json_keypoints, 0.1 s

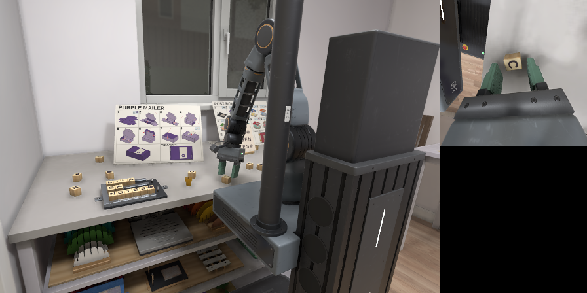R 307 65 777, -11 18 -98, 87 49 -1, 47. Base. Camera -454 525 1119, 85 -47 -26, -48 -88 3
{"arm": {"points": [319.7, 42.6, 894.1, 277.2, 48.3, 777.1, 335.9, 81.2, 776.7]}, "base": [0.0, 0.0, 0.000]}

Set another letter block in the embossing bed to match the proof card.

{"arm": {"points": [319.6, 42.7, 887.6, 287.9, 54.2, 770.4, 325.6, 75.4, 770.3]}}
